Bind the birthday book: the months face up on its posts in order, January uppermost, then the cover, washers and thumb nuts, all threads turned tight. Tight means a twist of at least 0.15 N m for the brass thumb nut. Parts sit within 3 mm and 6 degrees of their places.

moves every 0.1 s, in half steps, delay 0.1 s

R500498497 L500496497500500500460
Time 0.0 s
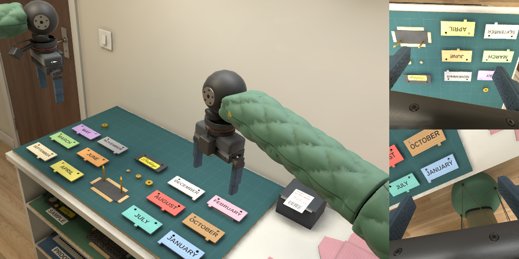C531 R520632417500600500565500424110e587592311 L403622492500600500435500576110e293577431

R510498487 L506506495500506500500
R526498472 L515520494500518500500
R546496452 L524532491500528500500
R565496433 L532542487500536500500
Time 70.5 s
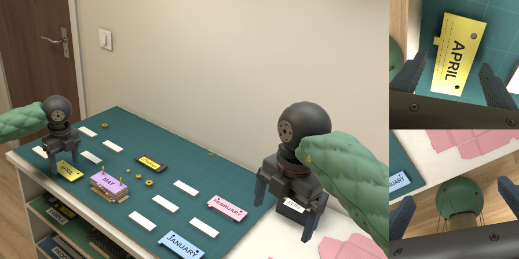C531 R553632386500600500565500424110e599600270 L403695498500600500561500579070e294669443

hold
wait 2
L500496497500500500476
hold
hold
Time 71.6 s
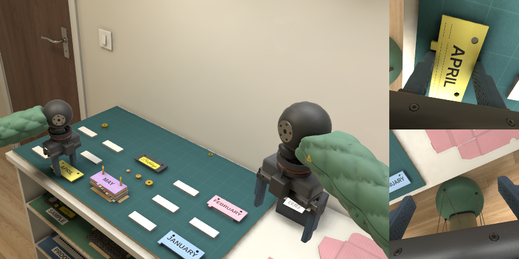C531 R553632386500600500565500424110e599600270 L403697499500600500561500579049e294670443

hold
hold
L500482497
L501464496
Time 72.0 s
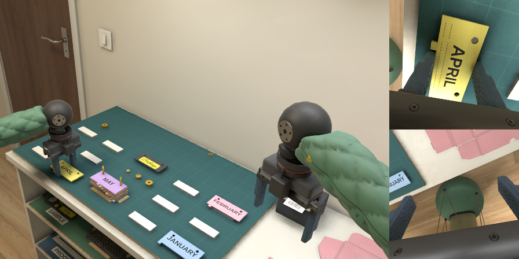C531 R553632386500600500565500424110e599600270 L403697499500600500561500579049e294669443

L504436495
L512416491
L537424480
L564444468e525416551
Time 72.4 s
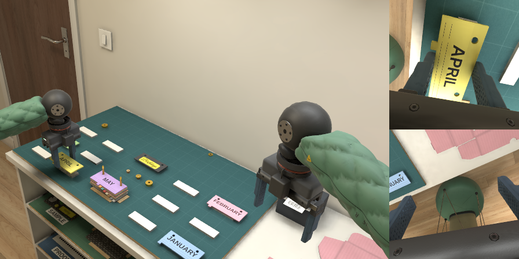C531 R553632385500600500565500424110e599600270 L405684498500600500561500579049e297663448

L580472460e532400554
L588490453e539392554
L590500453e545382554
L590502453
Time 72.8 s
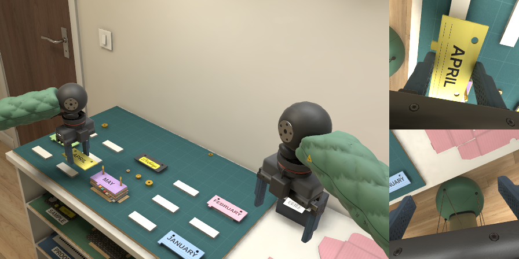C531 R553632386500600500565500424110e599599270 L423679489499600500561500579049e304642459

L584500455500500497500
L576500459e564386541
L554500471e553420529
L536502479e540440520
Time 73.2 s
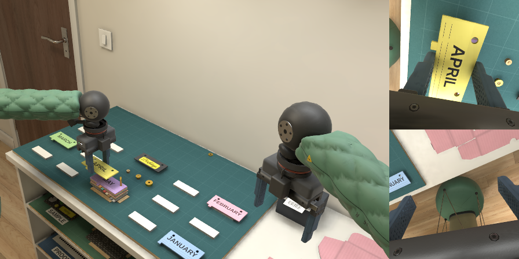C531 R553632385500600500565500424110e599599270 L439680481499600500561500579049e315621466

L516498489e524466511
hold
hold
hold
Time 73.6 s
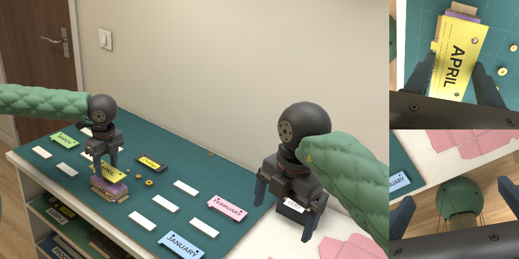C531 R553632386500600500565500424110e599599270 L443680480500600500561500579049e317618467

L500504497
L500514497
L500526497
L498532499
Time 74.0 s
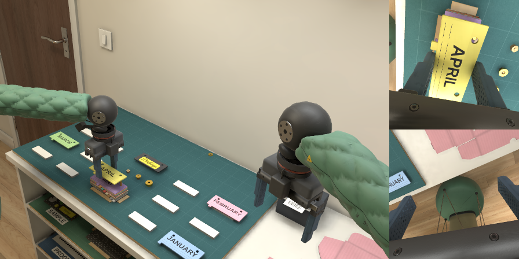C531 R553632385500600500565500424110e599600270 L443683479500600500561500579049e317618467

L498532499
L500526497
L500512497
hold
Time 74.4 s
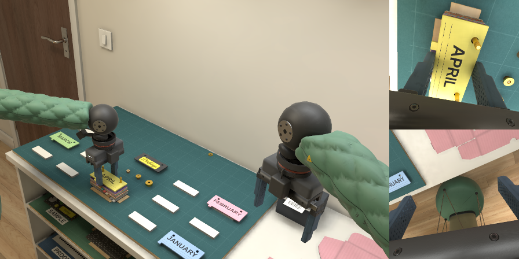C531 R553632386500600500565500424110e599599270 L443690480500600500561500579049e318619468

hold
L500496497500500500521
hold
hold
hold
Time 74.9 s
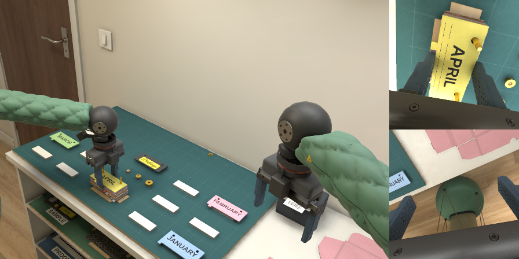C531 R553632386500600500565500424110e599599270 L443690480500600500561500579062e318618468

hold
hold
L498494496
L497478498
L494462505
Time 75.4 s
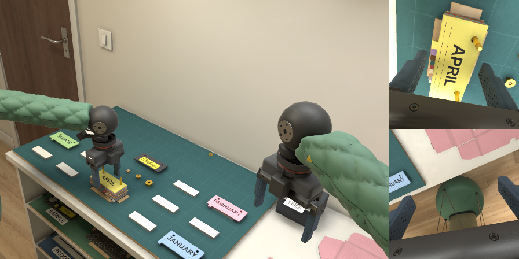C531 R553632386500600500565500424110e599600270 L442687480500600500561500579070e317619467

L472460531
L447470558
L431488576
L428500583
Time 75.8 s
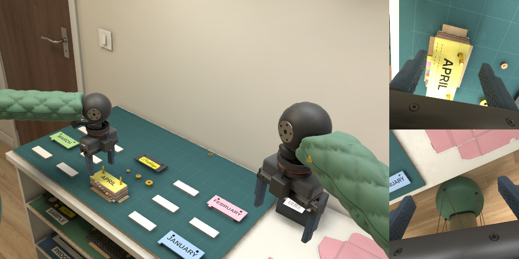C531 R553632386500600500565500424110e599599270 L431683493500600500561500579070e309630463

L425506587
L425506584e477548480
L426506582
L425506584
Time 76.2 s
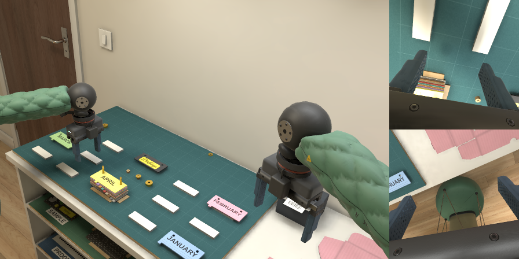C531 R553632385500600500565500424110e599600270 L416685511500600499561500579070e303645457

L427504585
L424506585
L424508588
L425508587
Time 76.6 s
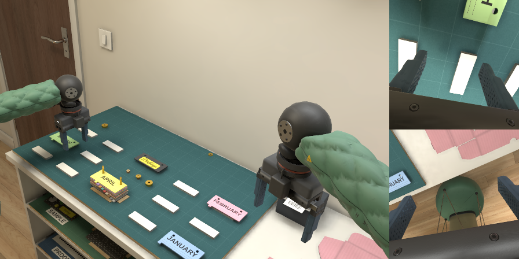C531 R553632386500600500565500424110e599600270 L402687527501600499561500579070e300652454

L429504582e502486504
L436502572e506476509
L453500552
L469500534
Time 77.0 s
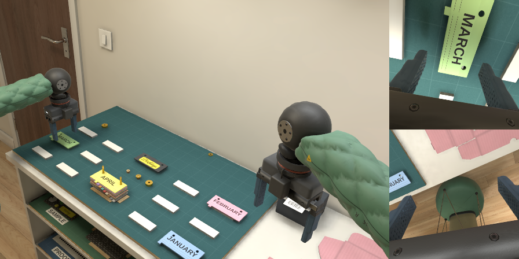C531 R553632386500600500565500424110e599600270 L389689543500600499561500579070e300652454

L485498516
L495496504
hold
hold
L500514497
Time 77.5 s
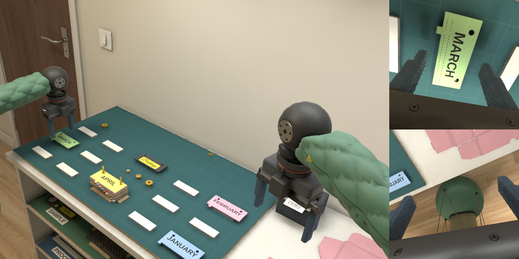C531 R553632385500600500565500424110e599600270 L387689545500600500561500579070e300652454

L501532496
L501536496
L500530497
L500518497
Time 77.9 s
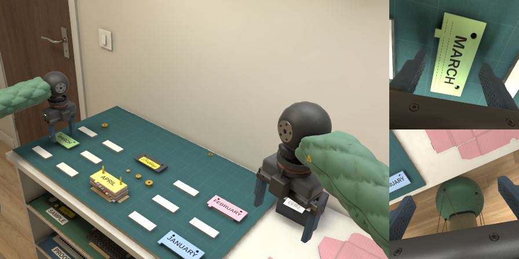C531 R553632386500600500565500424110e599600270 L387696545500600500561500579070e300653453

hold
hold
hold
L500496497500500500476
hold
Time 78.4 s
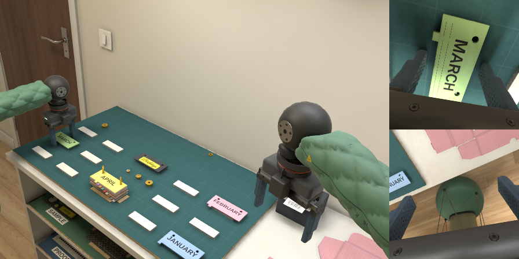C531 R553632385500600500565500424110e599600270 L387697545500600500561500579070e300653453

hold
hold
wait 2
L501496496500500500495
hold
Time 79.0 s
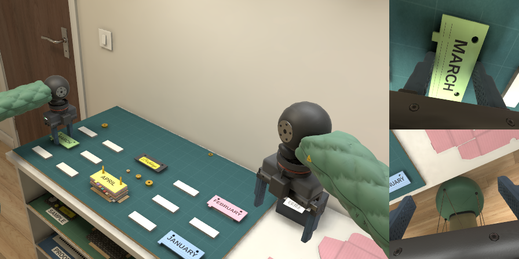C531 R553632386500600500565500424110e599600270 L387697545500600500561500579049e300653453

hold
hold
L500478497
L500456497
L504426491
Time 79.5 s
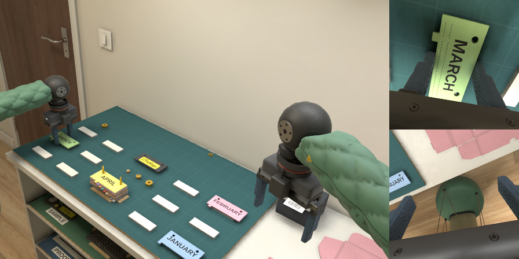C531 R553632386500600500565500424110e599600270 L387693545500600500561500579049e300653454

L514410481
L536424455
L557452430e507474510
L565480419e504474508
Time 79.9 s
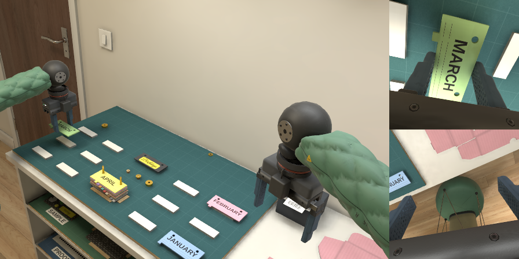C531 R553632385500600500565500424110e599600270 L394679537500600500561500579049e301651455

L570492413
L571500411
L573500412
L570500413
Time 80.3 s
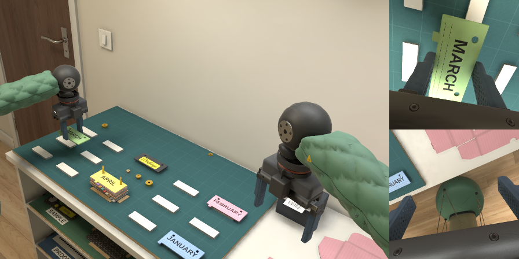C531 R553632386500600500565500424110e599600270 L407679521499600500561500579049e302648456

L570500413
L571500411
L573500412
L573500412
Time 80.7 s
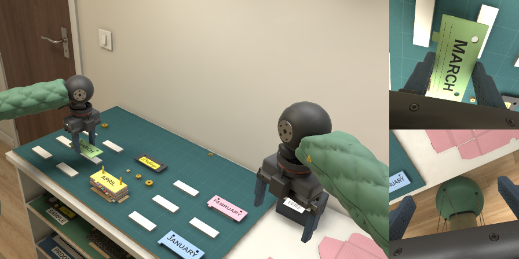C531 R553632385500600500565500424110e599600270 L424680501499600500561500579049e306639460

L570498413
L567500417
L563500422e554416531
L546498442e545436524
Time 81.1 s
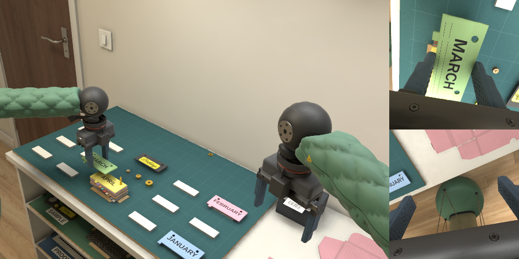C531 R553632385500600500565500424110e599600270 L437680486499600500561500579049e314623466

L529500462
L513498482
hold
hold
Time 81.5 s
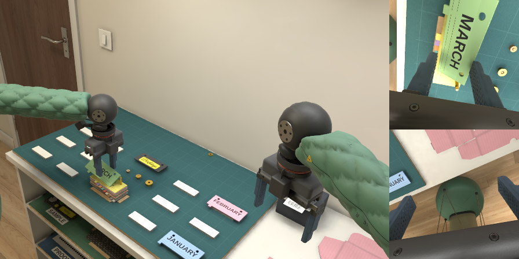C531 R553632386500600500565500424110e599599270 L443680479500600500561500579044e317618467

L500496497
L500496497500500500526
L500488497
L496480499
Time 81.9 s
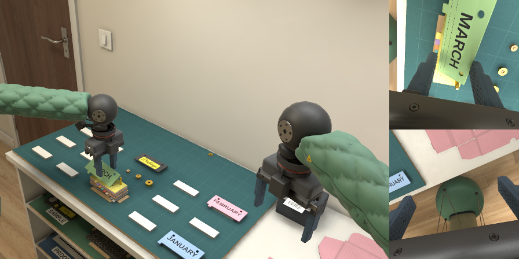C531 R553632385500600500565500424110e599599270 L443680479500600500561500579068e317618467

L484474508
L470472520
L469476522
L474480518
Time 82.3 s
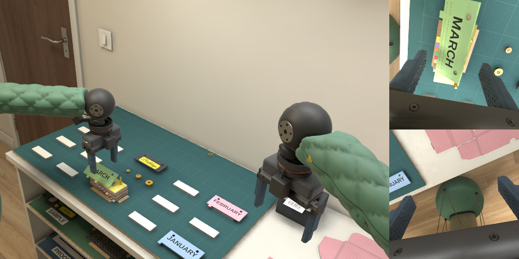C531 R553632385500600500565500424110e599599270 L439675483500600500561500579070e313623465

L487488508
hold
L500496497
hold
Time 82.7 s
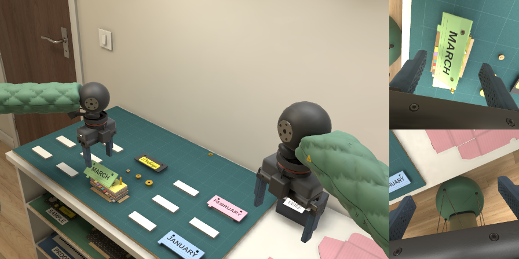C531 R553632385500600500565500424110e599599270 L436674484500600500561500579070e312625464

hold
hold
L495502496512500491500
L494508495525498484500
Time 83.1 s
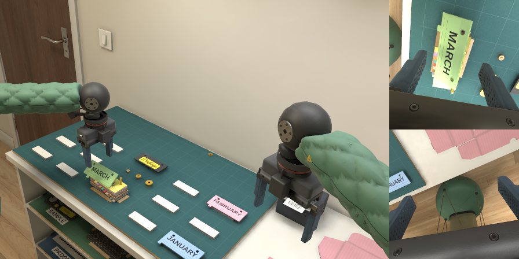C531 R553632386500600500565500424110e599599270 L436674485500600501561499579070e310628463

L492512494531498478500
L495512494532498477500
L495514494532498477500
L494514495532498477500e467588458
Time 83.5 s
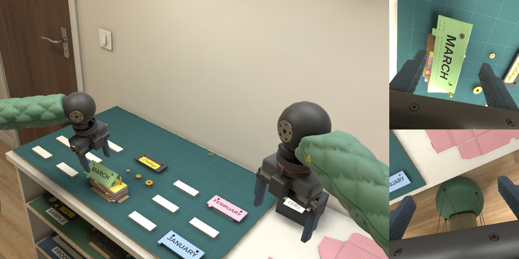C531 R553632385500600500565500424110e599599270 L435677484516596523557472577070e302649456

L494512495532498477500e466588452
L492510494531498476500e472586447
L492512491524498481500
L492510491517498488500
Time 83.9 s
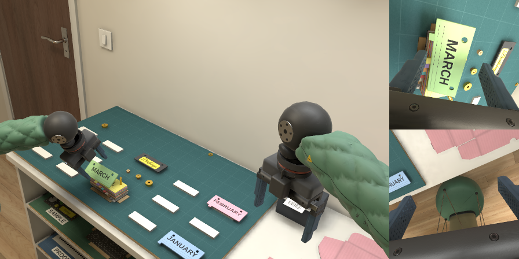C531 R553632385500600500565500424110e599599270 L433681483531585544549447569070e295669444

L496506495509498494500
L500500497504500498500
hold
hold
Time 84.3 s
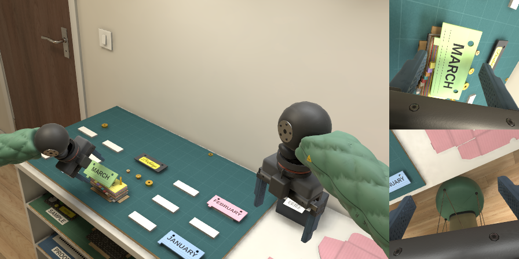C531 R553632386500600500565500424110e599599270 L433682483534580549547441565070e294672441

L502502501
L504510505
L504512508
L505510506
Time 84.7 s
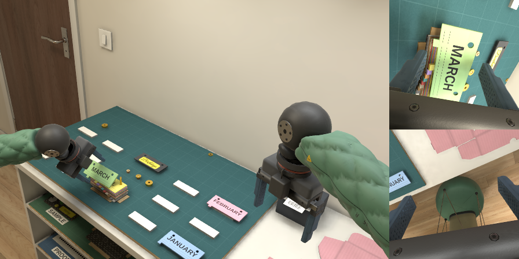C531 R553632386500600500565500424110e599599270 L433684484534581549547441566070e294672442

L503506502
hold
hold
hold
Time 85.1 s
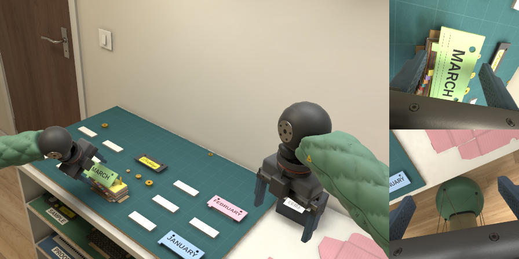C531 R553632385500600500565500424110e599599270 L434685485534581549547441565070e294672442

L500496497500500500475
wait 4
L500496497500500500495
hold
hold
L498488496496500502500
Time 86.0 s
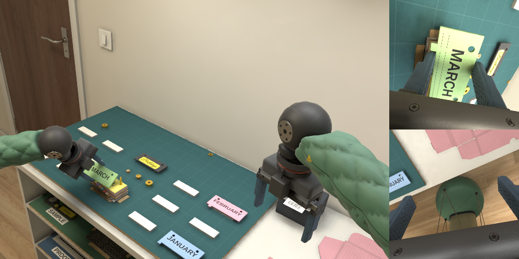C531 R553632386500600500565500424110e599599270 L434685485534581548547441566049e294671442

L498482493492502507500
L503482490483502512500
L507486490477502518500
L512488491473502520500
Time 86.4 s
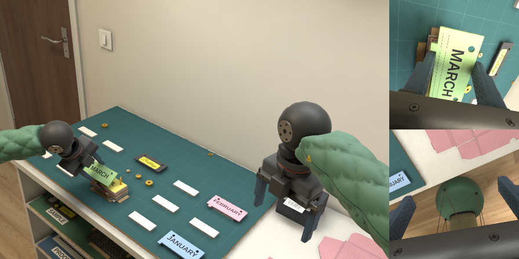C531 R553632385500600500565500424110e599599270 L434683484529587541551450570049e297662449

L513490492472502521500
L514490491470502523500
L513488492472502521500
L513488492473502520500
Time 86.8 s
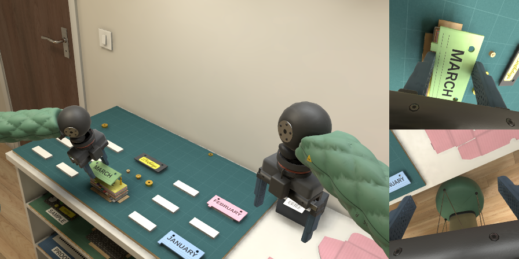C531 R553632386500600500565500424110e599599270 L437682482513597519559477578049e305640460

L513486492473502520500
L513488492475502516500
L512488494482502511500
L505492496490500507500
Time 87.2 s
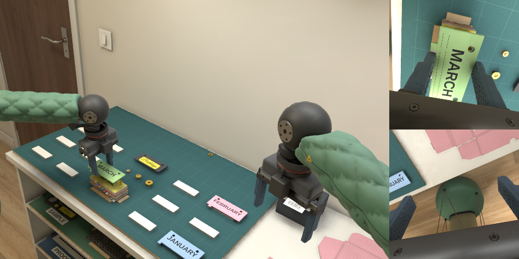C531 R553632386500600500565500424110e599599270 L440680482502600503561496579049e314621466

L501496496498500503500
hold
hold
L498504499
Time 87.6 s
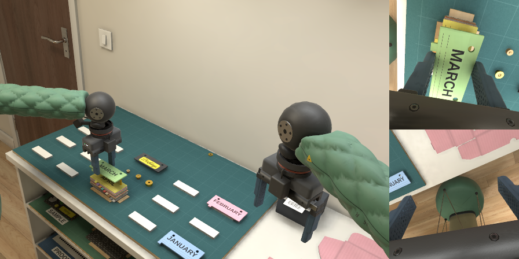C531 R553632386500600500565500424110e599599270 L441680481500600500561500579049e315619466

L498514499500502500500
L498524499
L498528499
L500528497
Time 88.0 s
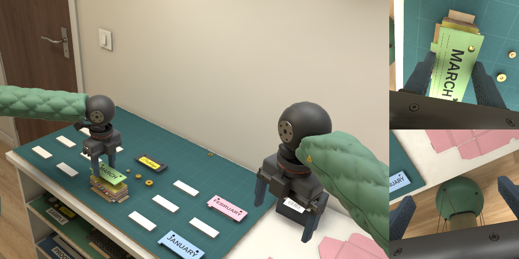C531 R553632385500600500565500424110e599599270 L440685482500600500562500578049e315620466

L498526496e508498506
L498514496
hold
hold
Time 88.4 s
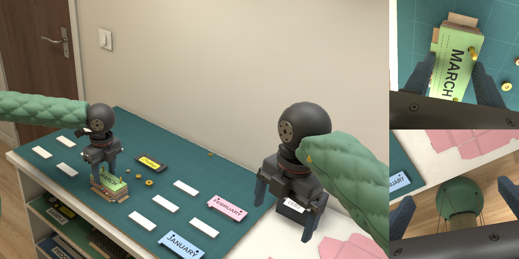C531 R553632386500600500565500424110e599599270 L440689481500600500562500579049e315621466

L500496497500500500521
hold
hold
hold
hold
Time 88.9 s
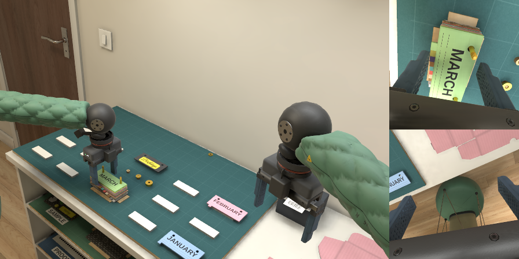C531 R553632386500600500565500424110e599599270 L440689481500600500562500578070e315621466

hold
L500486497
L500468497
L519450494
